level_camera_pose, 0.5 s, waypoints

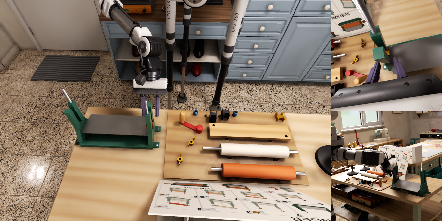R -67 591 432, -4 83 -56, -100 0 6, 36. Base. Camera 707, -2 80 60, 100 2 0
R483648358496583444400500506036 B500500500

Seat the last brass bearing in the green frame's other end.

R498642367499598480400500506042
